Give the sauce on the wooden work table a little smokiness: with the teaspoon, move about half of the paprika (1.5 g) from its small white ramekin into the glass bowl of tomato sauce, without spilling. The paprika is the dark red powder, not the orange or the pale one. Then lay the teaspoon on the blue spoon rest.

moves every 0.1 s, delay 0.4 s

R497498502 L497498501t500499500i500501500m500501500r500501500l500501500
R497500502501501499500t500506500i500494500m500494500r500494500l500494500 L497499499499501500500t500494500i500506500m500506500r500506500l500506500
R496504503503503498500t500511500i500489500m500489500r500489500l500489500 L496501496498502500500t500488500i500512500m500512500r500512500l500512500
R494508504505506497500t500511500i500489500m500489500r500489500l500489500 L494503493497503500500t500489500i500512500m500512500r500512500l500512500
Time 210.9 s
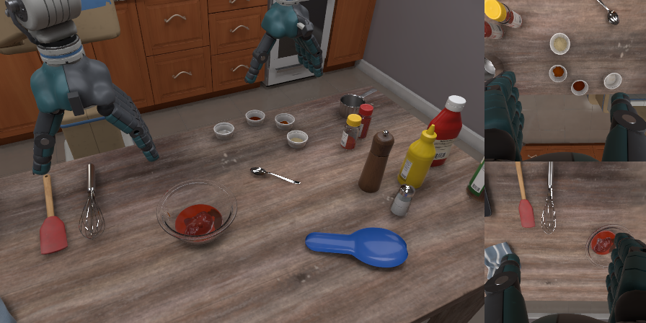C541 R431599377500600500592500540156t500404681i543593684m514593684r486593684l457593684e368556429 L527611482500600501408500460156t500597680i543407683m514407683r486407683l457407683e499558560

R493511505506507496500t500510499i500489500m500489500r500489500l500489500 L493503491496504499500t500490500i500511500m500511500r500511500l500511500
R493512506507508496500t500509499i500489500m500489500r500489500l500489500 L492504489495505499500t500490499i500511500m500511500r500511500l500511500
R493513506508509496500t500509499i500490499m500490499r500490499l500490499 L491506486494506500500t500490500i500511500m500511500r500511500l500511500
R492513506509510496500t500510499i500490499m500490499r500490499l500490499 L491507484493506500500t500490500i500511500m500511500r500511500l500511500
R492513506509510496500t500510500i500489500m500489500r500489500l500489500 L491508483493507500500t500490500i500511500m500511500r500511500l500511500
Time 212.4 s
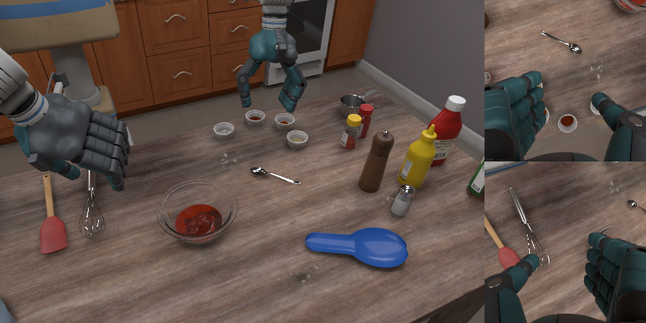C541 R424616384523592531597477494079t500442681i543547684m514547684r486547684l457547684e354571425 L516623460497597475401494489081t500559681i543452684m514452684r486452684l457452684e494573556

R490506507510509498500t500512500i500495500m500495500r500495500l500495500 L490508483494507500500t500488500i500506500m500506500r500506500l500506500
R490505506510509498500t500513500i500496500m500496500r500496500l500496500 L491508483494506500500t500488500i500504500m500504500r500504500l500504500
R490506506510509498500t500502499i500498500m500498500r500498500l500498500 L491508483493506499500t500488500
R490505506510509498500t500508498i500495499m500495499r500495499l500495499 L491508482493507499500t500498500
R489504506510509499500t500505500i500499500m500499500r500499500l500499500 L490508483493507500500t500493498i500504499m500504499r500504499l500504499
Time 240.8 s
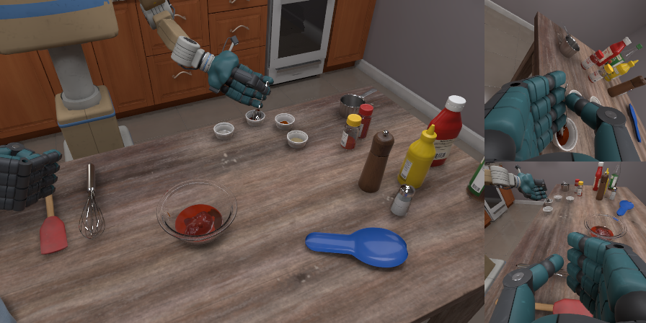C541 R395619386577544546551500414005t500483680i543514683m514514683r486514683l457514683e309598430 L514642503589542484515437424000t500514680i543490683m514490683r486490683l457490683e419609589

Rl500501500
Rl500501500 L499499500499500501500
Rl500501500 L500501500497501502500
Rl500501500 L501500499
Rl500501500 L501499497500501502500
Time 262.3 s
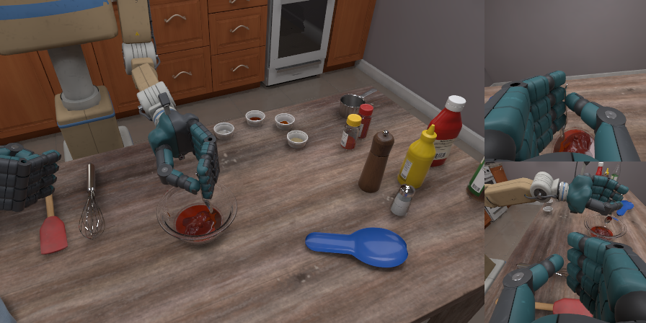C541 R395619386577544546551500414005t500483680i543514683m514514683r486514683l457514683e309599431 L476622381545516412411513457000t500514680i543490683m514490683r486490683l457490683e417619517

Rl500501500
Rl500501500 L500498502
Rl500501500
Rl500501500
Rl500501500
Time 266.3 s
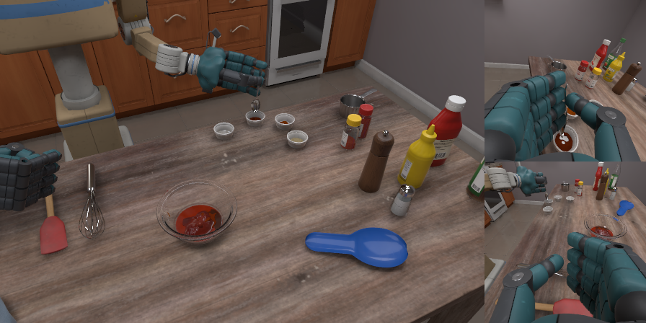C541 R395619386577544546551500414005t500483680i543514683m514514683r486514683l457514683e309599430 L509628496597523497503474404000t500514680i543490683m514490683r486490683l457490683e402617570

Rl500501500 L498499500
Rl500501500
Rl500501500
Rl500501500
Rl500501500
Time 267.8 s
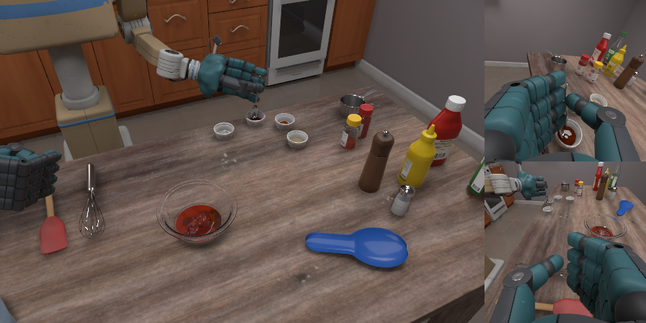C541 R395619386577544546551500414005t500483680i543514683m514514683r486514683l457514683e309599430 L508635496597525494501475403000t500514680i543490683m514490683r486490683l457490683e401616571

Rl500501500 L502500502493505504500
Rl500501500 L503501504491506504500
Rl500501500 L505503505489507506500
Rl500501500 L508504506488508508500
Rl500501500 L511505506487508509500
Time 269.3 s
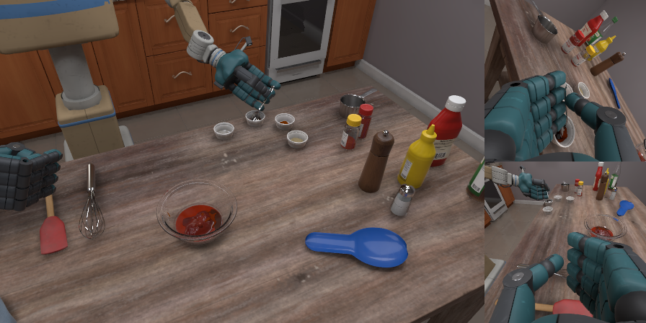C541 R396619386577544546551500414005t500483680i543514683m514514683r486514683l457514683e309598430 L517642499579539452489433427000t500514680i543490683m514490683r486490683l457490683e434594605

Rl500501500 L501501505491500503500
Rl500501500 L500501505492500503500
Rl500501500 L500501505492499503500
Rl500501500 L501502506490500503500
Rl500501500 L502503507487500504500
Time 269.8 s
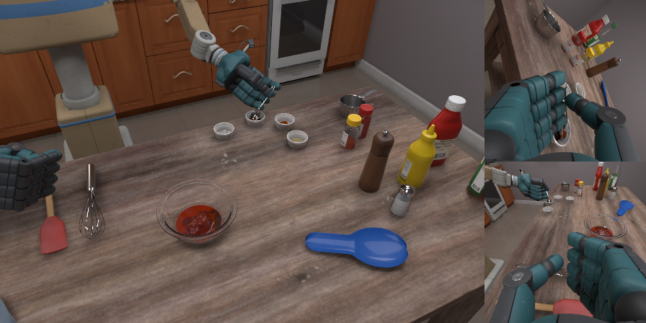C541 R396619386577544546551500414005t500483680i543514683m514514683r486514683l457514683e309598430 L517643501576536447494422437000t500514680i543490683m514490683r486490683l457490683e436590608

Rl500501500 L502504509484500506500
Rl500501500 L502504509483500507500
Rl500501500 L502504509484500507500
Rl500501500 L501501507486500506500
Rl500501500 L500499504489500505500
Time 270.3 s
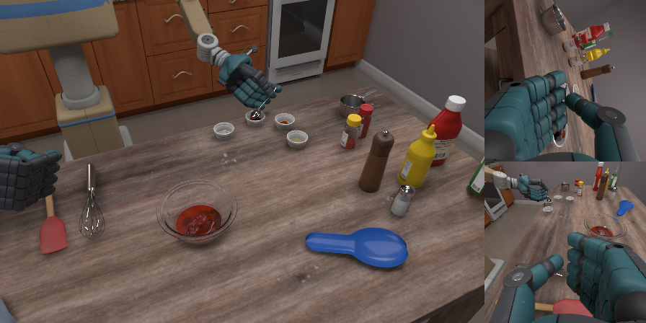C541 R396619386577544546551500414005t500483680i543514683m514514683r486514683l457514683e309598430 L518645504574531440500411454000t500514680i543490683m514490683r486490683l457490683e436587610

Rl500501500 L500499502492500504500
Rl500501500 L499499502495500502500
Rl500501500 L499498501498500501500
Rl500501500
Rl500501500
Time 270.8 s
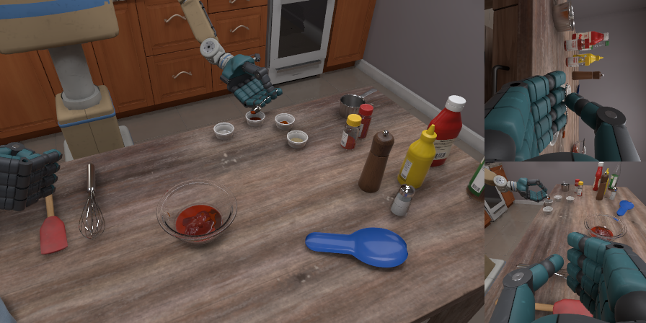C541 R396619386577544546551500414005t500483680i543514683m514514683r486514683l457514683e309598430 L520647507570524433511403477000t500514680i543490683m514490683r486490683l457490683e437586611

Rl500501500
Rl500501500
Rl500501500
Rl500501500 L498496498499500500500
Rl500501500 L498492492498500499500
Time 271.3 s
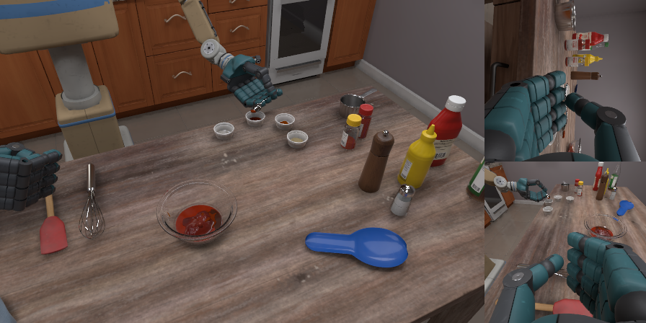C541 R396619386577544546551500414005t500483680i543514683m514514683r486514683l457514683e309598430 L520647507570524433513403480000t500514680i543490683m514490683r486490683l457490683e437586611

Rl500501500 L497488484497500499500
Rl500501500 L496483476497500499500
Rl500501500 L495479468496500499500
Rl500501500 L495476460495500498500
Rl500501500 L494477454495501498500
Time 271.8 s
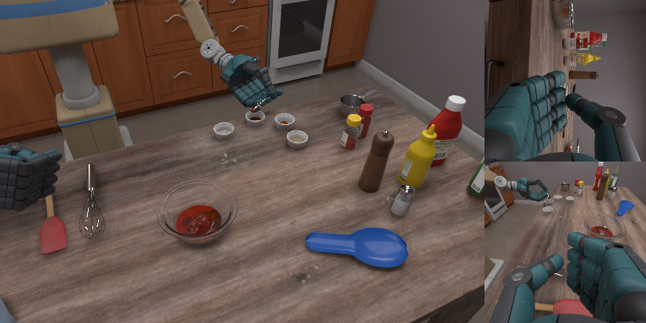C541 R396619386577544546551500414005t500483680i543514683m514514683r486514683l457514683e309598430 L520646505570522432512403481000t500514680i543490683m514490683r486490683l457490683e437586611

Rl500501500 L492479450496501499500
Rl500501500 L491482449497501499500
Rl500501500 L490485449498501499500
Rl500501500 L489488449
Rl500501500 L488489449500502500500
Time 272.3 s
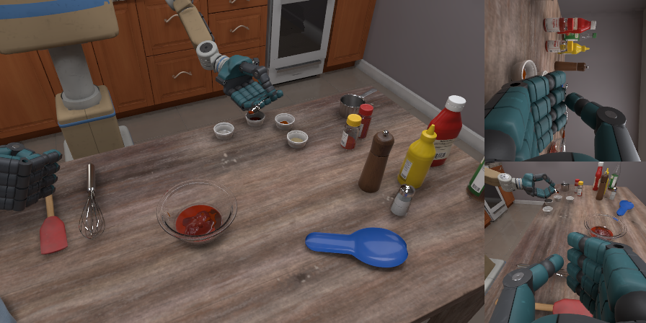C541 R396619386577544546551500414005t500483680i543514683m514514683r486514683l457514683e309598430 L517635484570514430510401489000t500514680i543490683m514490683r486490683l457490683e436596602

Rl500501500 L486491449501504499500
Rl500501500 L484492449503505498500
Rl500501500 L483493450504505497500
Rl500501500 L481493450506506496500
Rl500501500 L480494451508507494500
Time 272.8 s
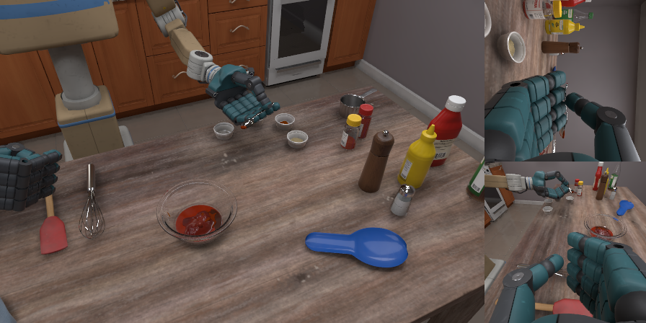C541 R396619386577544546551500414005t500483680i543514683m514514683r486514683l457514683e309599430 L511628455569511429508401492000t500514680i543490683m514490683r486490683l457490683e431612580

Rl500501500 L480493453510508491500
Rl500501500 L482494458511508489500
Rl500501500 L484495465511508487500
Rl500501500 L487496472512507486500
Rl500501500 L489496477512506486500
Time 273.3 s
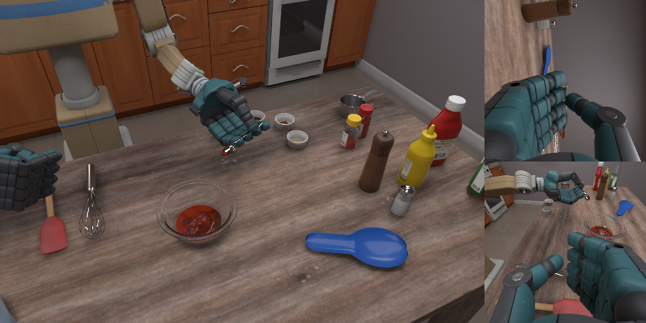C541 R395619386577544546551500414005t500483680i543514683m514514683r486514683l457514683e309599431 L501625427564513424498402482000t500514680i543490683m514490683r486490683l457490683e425621555

Rl500501500 L491497479512506486500
Rl500501500 L491498481511506485500
Rl500501500 L492497483511505485500
Rl500501500 L492497484511505485500
Rl500501500 L491497485511505485500
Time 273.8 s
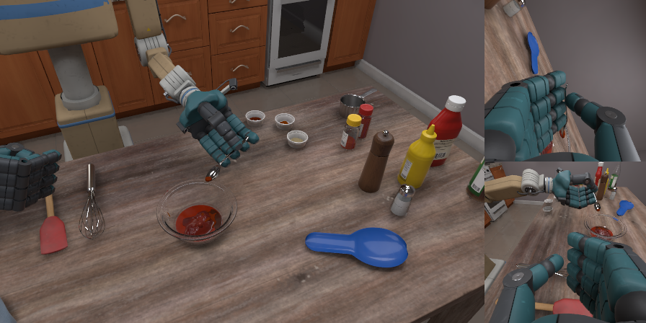C541 R395619386577544546551500414005t500483680i543514683m514514683r486514683l457514683e309599431 L494622409558514420471412464000t500514680i543490683m514490683r486490683l457490683e422622539

Rl500501500 L491497485510505485500
Rl500501500 L492497486510506485500
Rl500501500 L492498487511506485500t500493497
Rl500501500 L492497487510505485500
Rl500501500 L491498487510505485500
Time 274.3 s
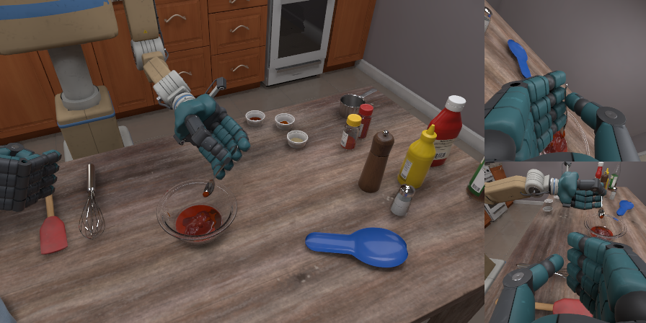C541 R395619386577544546551500414005t500483680i543514683m514514683r486514683l457514683e309599431 L489622399555514417444433451000t500514680i543490683m514490683r486490683l457490683e421622531

Rl500501500 L490498487510505485500
Rl500501500 L490498488510506485500
Rl500501500 L490499489510506485500
Rl500501500 L491498489509506485500
Rl500501500 L490498489509505485500
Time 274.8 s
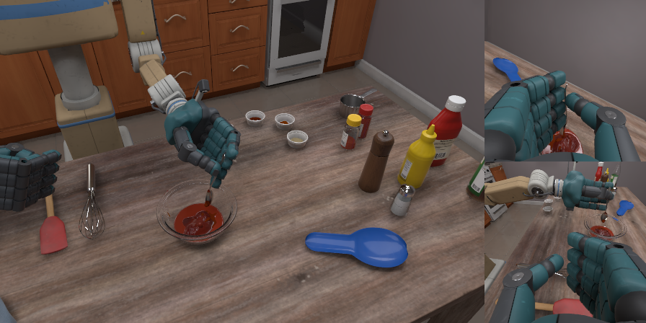C541 R395619386577544546551500414005t500483680i543514683m514514683r486514683l457514683e309599431 L485621391551515415425460448000t500514680i543490683m514490683r486490683l457490683e420621525

Rl500501500 L489500489509505485500
Rl500501500 L489499490508505486500
Rl500501500 L492499494506505489500
Rl500501500 L495499497504503493500
Rl500501500
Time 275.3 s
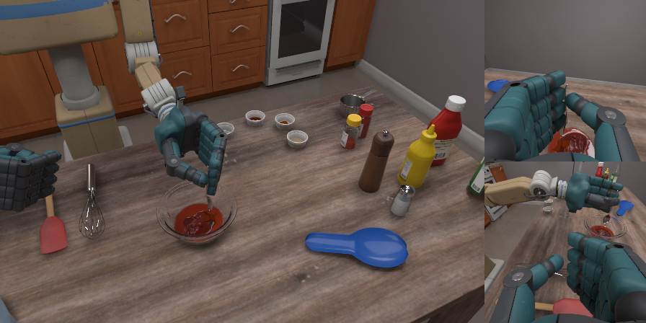C541 R395619386577544546551500414005t500483680i543514683m514514683r486514683l457514683e309599431 L479622384547516413413496452000t500514680i543490683m514490683r486490683l457490683e418620520

Rl500501500
Rl500501500 L500498502500501500500
Rl500501500
Rl500501500 L500498502500500500500
Rl500501500
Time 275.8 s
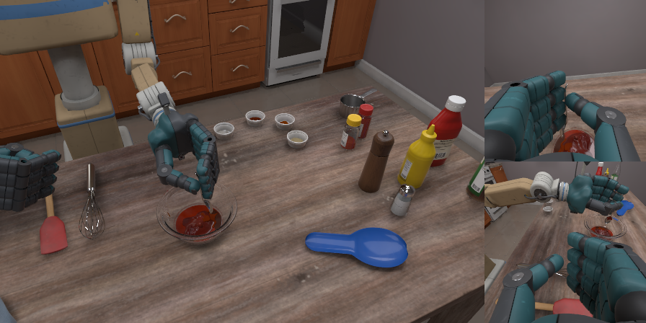C541 R395619386577544546551500414005t500483680i543514683m514514683r486514683l457514683e309599431 L476622380545516412411513457000t500514680i543490683m514490683r486490683l457490683e417619517

Rl500501500
Rl500501500 L502496501499499502500
R500497502l500501500 L506491500497497505500
R501495502l500501500 L512484498495495508500
R500493502l500501500 L518479496494493512500
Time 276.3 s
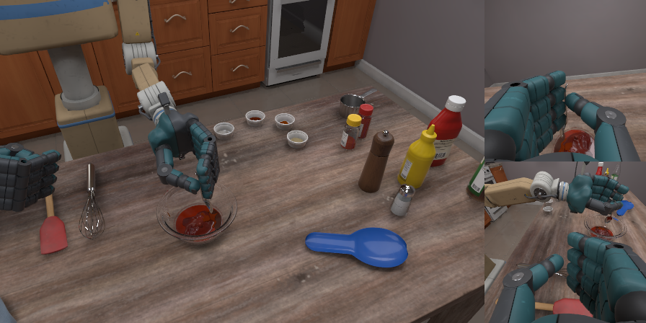C541 R395619386577544546551500414005t500483680i543514683m514514683r486514683l457514683e309599431 L476622381545516412411514457000t500514680i543490683m514490683r486490683l457490683e417619517

R500491501l500501500 L522477495493490514500
R500489501l500501500 L524479494493488514500
R500488502l500501500 L526484494493487513500
R500487502l500501500 L528489495493486512500
R500485502l500501500 L528494496493485512500
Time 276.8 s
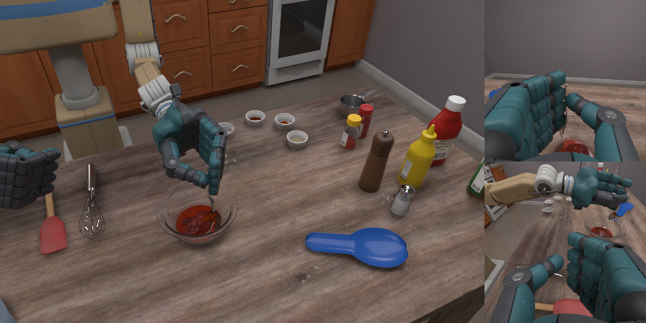C541 R395617386577544546551500414005t500483680i543514683m514514683r486514683l457514683e308599431 L482615379550517415414497449000t500514680i543490683m514490683r486490683l457490683e420618514

R500483502l500501500 L528496497493485512500
R499483501l500501500 L528498498494485511500
R500483501l500501500 L528499499494485511500
R500482502l500501500 L528500501493484511500
R500482502l500501500 L527500502493484510500
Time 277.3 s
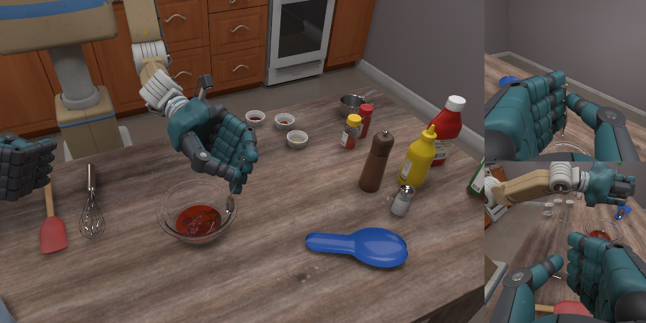C541 R395611386577544546551500414005t500483680i543514683m514514683r486514683l457514683e308598429 L497610375565520426433470433000t500514680i543490683m514490683r486490683l457490683e429613504

R500482502l500501500 L525500504493484510500
R499482502l500501500 L525500506493484510500
R499482502l500501500 L524500507493485510500
R500483502l500501500 L523500509493485510500
R500484502l500501500 L522500510492485510500
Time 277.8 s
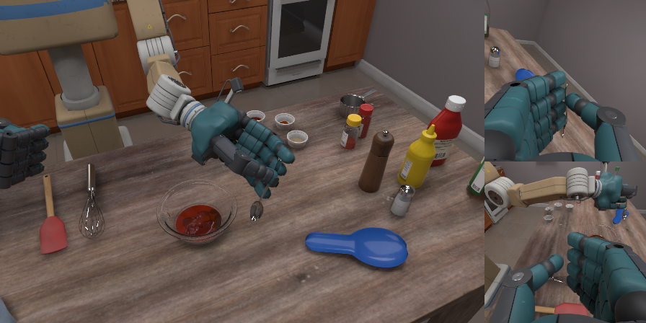C541 R395603386577544546551500414005t500483680i543514683m514514683r486514683l457514683e307596427 L511610374577526442458451423000t500514680i543490683m514490683r486490683l457490683e437606493

R500484502l500501500 L521499512492485509500
R499485501l500501500 L521498513492485509500
R499487501l500501500 L520497514492485510500
R499489502l500501500 L518497515492485509500
R500490502l500501500 L514498513493487508500
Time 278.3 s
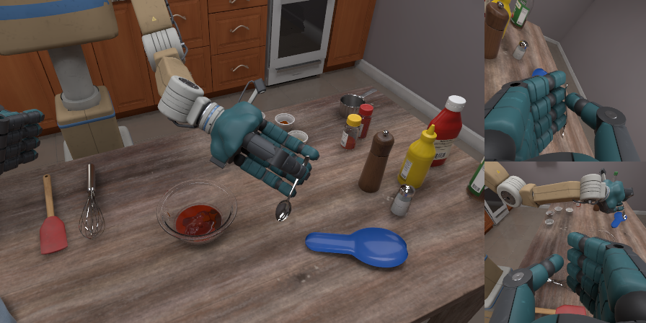C541 R395594386577544546551500414005t500483680i543514683m514514683r486514683l457514683e306593425 L526611378586535462494434425000t500514680i543490683m514490683r486490683l457490683e445597484

R500492501l500501500 L511498511495490506500
R499494501l500501500 L508496509497493504500
Rl500501500 L505497507498496503500
R499497502l500501500
Rl500501500
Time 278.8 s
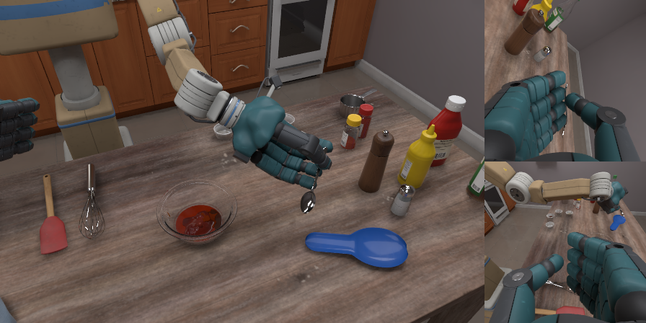C541 R396588386577544546551500414005t500483680i543514683m514514683r486514683l457514683e306591423 L536612384587545479524425438000t500514680i543490683m514490683r486490683l457490683e451589479

Rl500501500
Rl500501500
Rl500501500
Rl500501500
R500499502l500501500 L499498503
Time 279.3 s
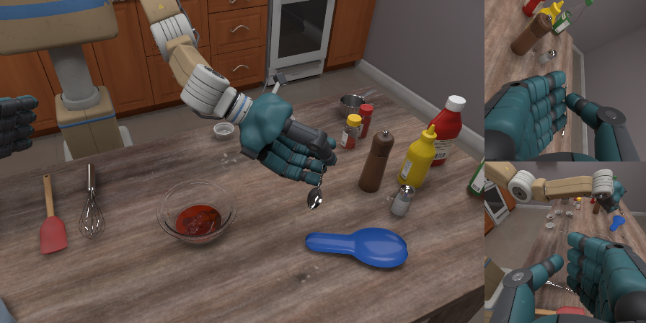C541 R395588386577544546551500414005t500483680i543514683m514514683r486514683l457514683e306591423 L538611386586548482530425441000t500514680i543490683m514490683r486490683l457490683e454586478

Rl500501500
R500498501l500501500
Rl500501500 L499497502
Rl500501500
Rl500501500
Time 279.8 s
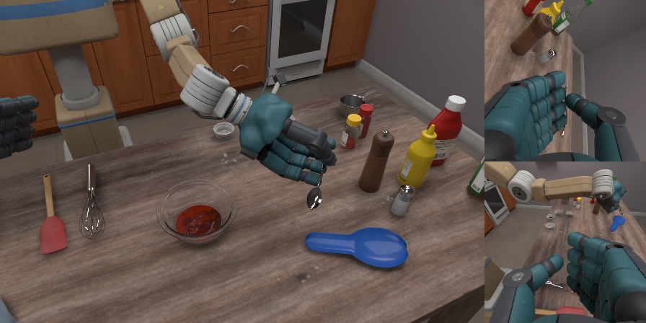C541 R396588386577544546551500414005t500483680i543514683m514514683r486514683l457514683e306591423 L538611386586548482530425441000t500514680i543490683m514490683r486490683l457490683e454586478

Rl500501500
Rl500501500 L499497502
Rl500501500e504499496 Le501496493
Rl500501500
Rl500501500e504501495 Le501499493
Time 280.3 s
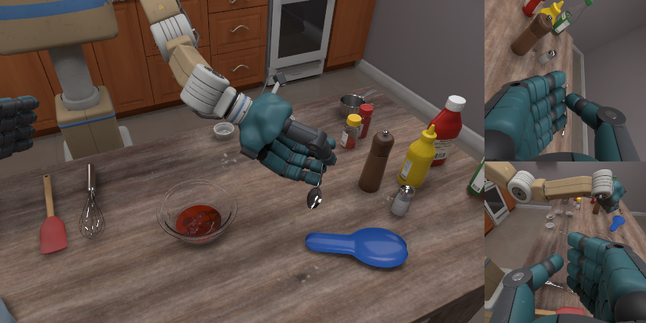C541 R396588386577544546551500414005t500483680i543514683m514514683r486514683l457514683e306591423 L538611386586548482530425441000t500514680i543490683m514490683r486490683l457490683e454587478

Rl500501500e505502494 Le501500493
R499498502l500501500e504503494 Le501502493
Rl500501500e504503493 Le502501493
Rl500501500e505504493 L499497502e502502493
Rl500501500e505504493 L499497502e502504492
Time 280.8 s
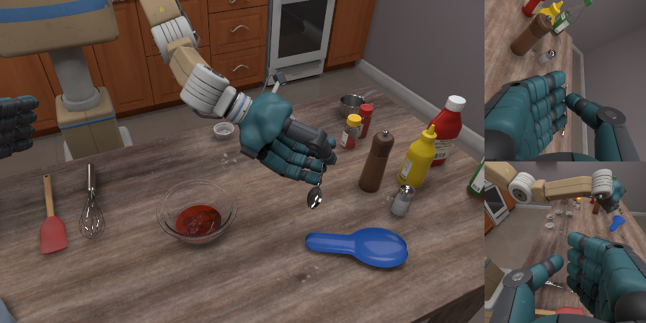C541 R396588386577544546551500414005t500483680i543514683m514514683r486514683l457514683e306592422 L538611386586548482530425441000t500514680i543490683m514490683r486490683l457490683e454588478

Rl500501500e505505492 Le502504492
Rl500501500e505505492 Le502505492
Rl500501500e505506492 Le503506492
Rl500501500e505507491 Le503507492
Rl500501500e505507491 Le503507492
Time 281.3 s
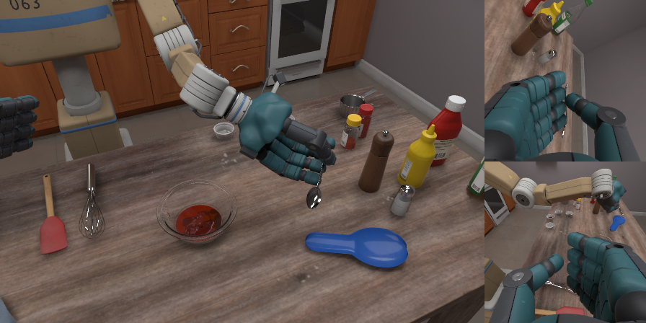C541 R396588386577544546551500414005t500483680i543514683m514514683r486514683l457514683e306596420 L538611386586548482530425441000t500514680i543490683m514490683r486490683l457490683e455593477

Rl500501500e505507491 Le503507492
Rl500501500e505507491 Le503508491
Rl500501500e506507490 Le503508491
Rl500501500e506507491 Le503508491
Rl500501500e506507491 Le503507491
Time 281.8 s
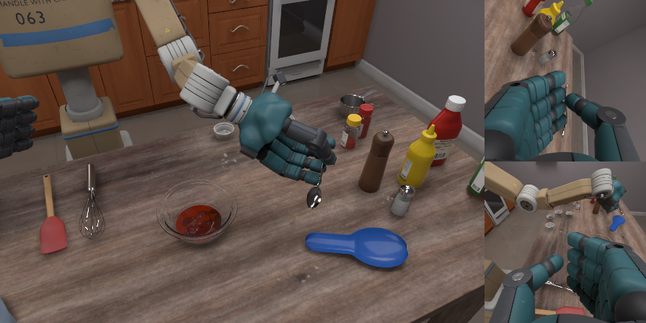C541 R396588386577544546551500414005t500483680i543514683m514514683r486514683l457514683e306601416 L538611386586548482530425441000t500514680i543490683m514490683r486490683l457490683e457600476

Rl500501500e506507491 Le503507491
Rl500501500e506506491 Le503507491
Rl500501500e506506491 Le503507491
Rl500501500e506506491 L499498501e503507491
Rl500501500e506506492 Le503507491
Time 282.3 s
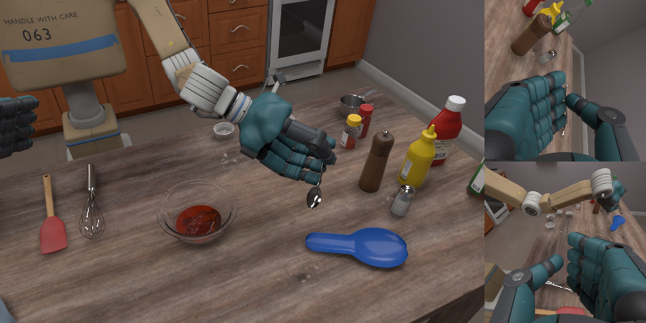C541 R396587386577544546551500414005t500483680i543514683m514514683r486514683l457514683e306606412 L538611386586548483530425441000t500514680i543490683m514490683r486490683l457490683e459608474

Rl500501500e506506492 Le503507491
Rl500501500e507506492 Le503507491
Rl500501500e507506492 Le503507491
Rl500501500e507506492 Le503507491
Rl500501500e507506492 Le503507491
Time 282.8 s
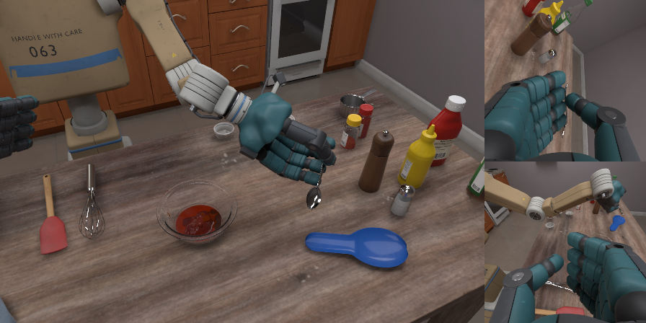C541 R396587386577544546551500414005t500483680i543514683m514514683r486514683l457514683e307611408 L538611386586548483530425441000t500514680i543490683m514490683r486490683l457490683e461614472

Rl500501500e507506492 Le503507491
Rl500501500e507506493 Le502507491
Rl500501500e508506493 Le502506491
Rl500501500e508505493 Le502506491
R499499501l500501500e508506493 Le502506491
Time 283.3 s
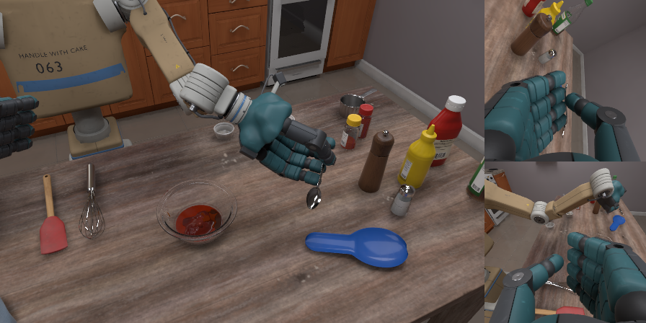C541 R396587386577544546551500414005t500483680i543514683m514514683r486514683l457514683e308615404 L538611386586548483530425441000t500514680i543490683m514490683r486490683l457490683e463621469

Rl500501500e508506493 L499498502e502507491
Rl500501500e508505494 Le501506492
Rl500501500e508504495 L499499501e501504492
Rl500501500e507504496 Le500503493
Rl500501500e507504496 Le500503494
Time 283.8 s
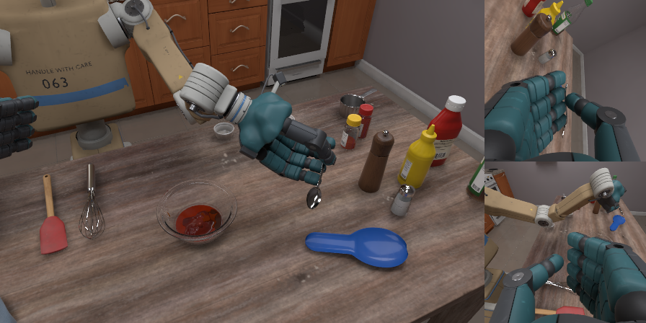C541 R396587386577544546551500414005t500483680i543514683m514514683r486514683l457514683e309619400 L538611387586548483530425441000t500514680i543490683m514490683r486490683l457490683e465626465

R500499501l500501500e507503497 Le500502494
Rl500501500e507503497 Le500502494
Rl500501500e506503497 Le499502495
R499500502l500501500e506503498 Le499501495
Rl500501500e506502498
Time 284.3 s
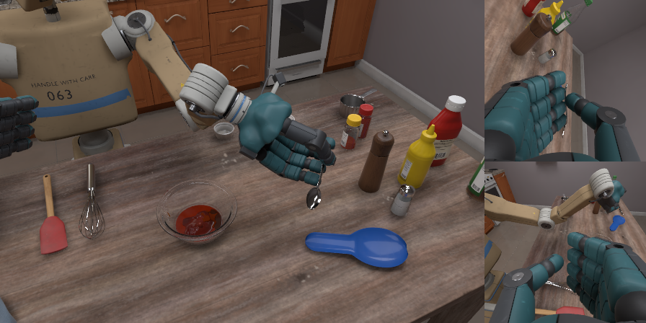C541 R396587386577544546551500414005t500483680i543514683m514514683r486514683l457514683e311621397 L538611386586548483530425441000t500514680i543490683m514490683r486490683l457490683e467630463

Rl500501500 L499499502
Rl500501500e505500499 Le498500497
R499499501l500501500 L500499502
Rl500501500
Rl500501500
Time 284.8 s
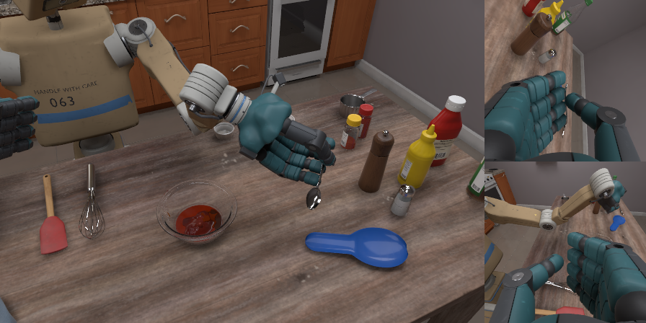C541 R396588386577544546551500414005t500483680i543514683m514514683r486514683l457514683e312623396 L538611386586548483530425441000t500514680i543490683m514490683r486490683l457490683e468632461

Rl500501500
Rl500501500
Rl500501500
Rl500501500
Rl500501500 L505502500
